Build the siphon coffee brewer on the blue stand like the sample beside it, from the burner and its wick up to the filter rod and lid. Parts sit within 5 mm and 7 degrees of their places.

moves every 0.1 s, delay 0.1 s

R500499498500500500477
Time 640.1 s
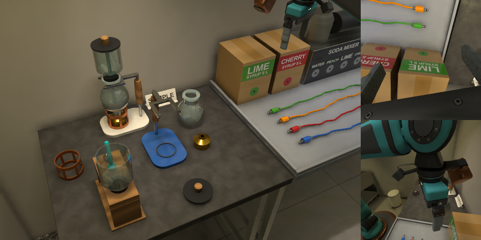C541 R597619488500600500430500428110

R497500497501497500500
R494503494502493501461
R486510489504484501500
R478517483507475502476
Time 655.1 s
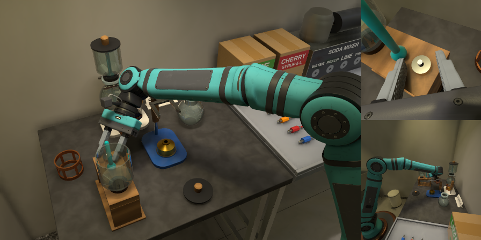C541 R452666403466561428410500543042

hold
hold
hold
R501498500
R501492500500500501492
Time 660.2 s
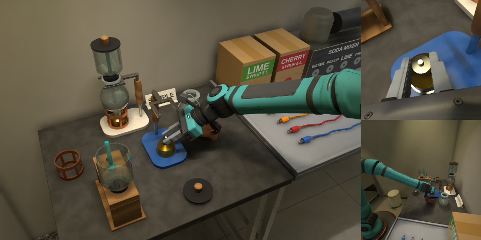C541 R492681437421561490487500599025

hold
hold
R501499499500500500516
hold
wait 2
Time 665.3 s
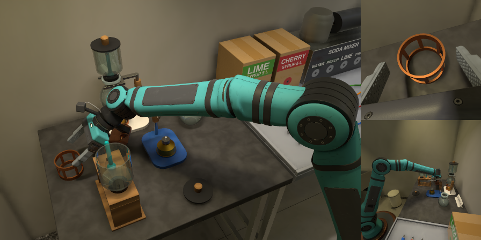C541 R421678419428563471462500593097

hold
R498501498
R494504496
R490508495
R489510495
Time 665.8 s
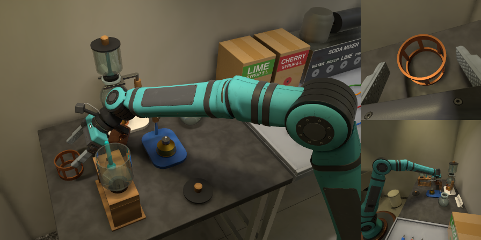C541 R419679418428563471462500593097

R490508496
R493505496
R496502497
R498501498
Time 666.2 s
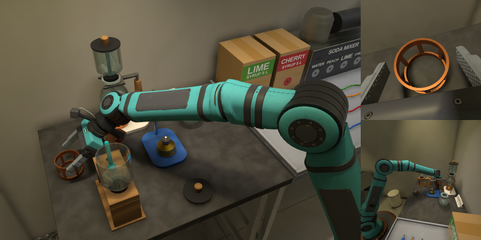C541 R416682417428563471463500593097

hold
hold
R501499500500500500474
hold
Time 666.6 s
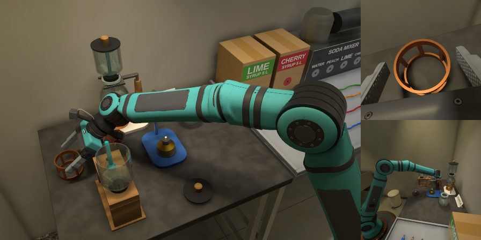C541 R415683416428563471462500593096

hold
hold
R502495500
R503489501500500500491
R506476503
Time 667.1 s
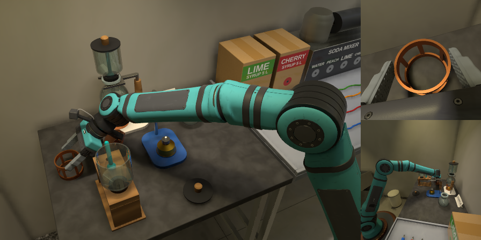C541 R415683416428563471462500593078

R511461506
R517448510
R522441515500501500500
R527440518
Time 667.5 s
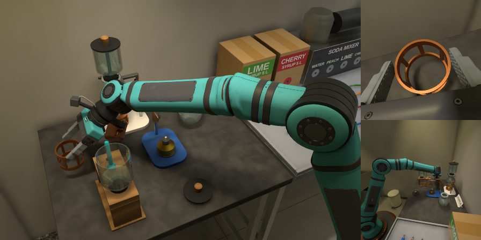C541 R419670419428563471463500593079

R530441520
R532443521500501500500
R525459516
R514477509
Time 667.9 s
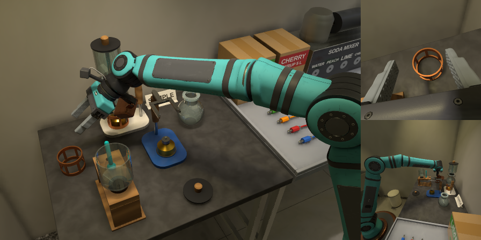C541 R429650425428563472464500593069

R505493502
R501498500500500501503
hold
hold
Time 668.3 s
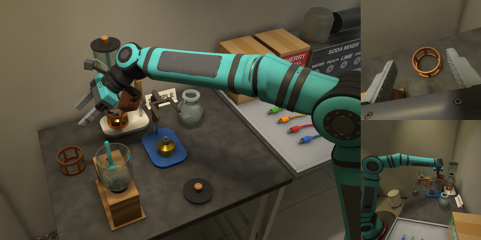C541 R430647427428563472464500593072

hold
R499505499500501500512
R497513497500503500525
R495529495500507499500
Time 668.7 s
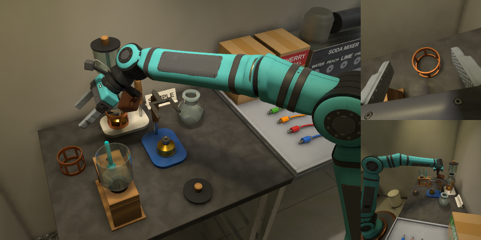C541 R430648427427563473465500594094

R494542493500510499500
R495552491500512500500
R495555491500513501500
R493549493500511501500
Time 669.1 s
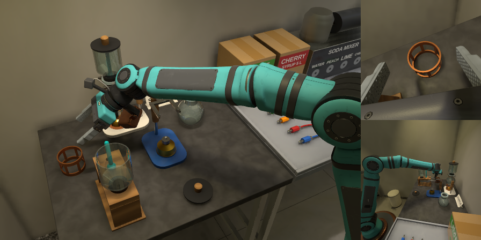C541 R428663424425563481475500597097

R491539495500508500500
R490526496
R491515497
R494507498
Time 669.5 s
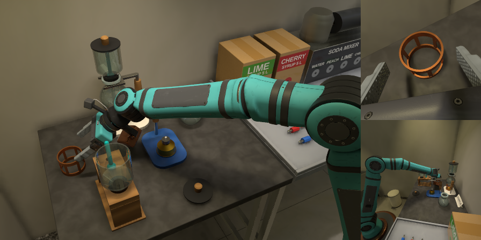C541 R424676422423563488484500599097

R496503499
hold
R500499500
hold
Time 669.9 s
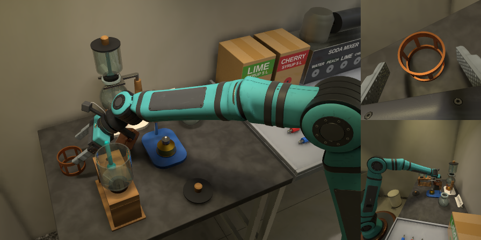C541 R423678422423563488484500599097

hold
R497502499
R492506499
R487510498
R486511498
R488509497
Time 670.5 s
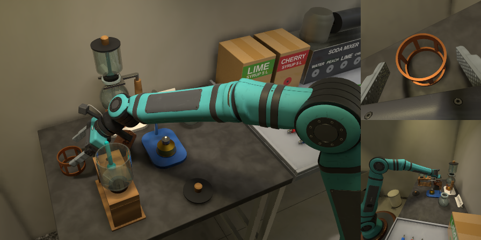C541 R420681422423563488484500599097

R491507498
R494503499
R497501500
R499500500
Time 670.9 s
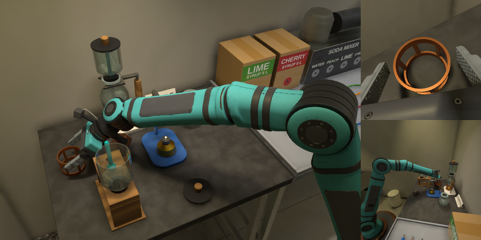C541 R416683421423563488484500599097

hold
R501499500500500500473
hold
hold
